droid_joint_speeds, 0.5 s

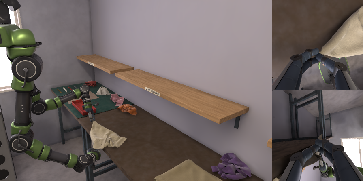R joints 16 -19 78 104 -43 136, 407 -102 743, 35 88 -32, -93 36 -2, 0, tips 0 -1 145, 12 2 146, -12 5 147. L joints 0 5 100 43 -107 73, 505 134 848, 20 -9 -98, -42 -91 0, 0, tips 0 3 143, 12 -5 147, -12 -1 144. Torso joints 648. Base. Camera -35 -1285 1607, 52 79 -33, 83 -55 0

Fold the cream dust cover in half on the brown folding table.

[-0.22, -0.18, 0.73, -0.89, 0.26, 0.66, 1.00, 0.000, 0.000, 0.000, 0.000, 0.000, 0.000, 0.000, 0.000, 0.000, 0.03, -0.13, 0.31, 0.03, 0.14, 0.27, 1.00, 0.000, 0.000, 0.000, 0.000, 0.000, 0.000, 0.000, 0.000, 0.000, 0.000, 0.000, 0.000, 0.000]
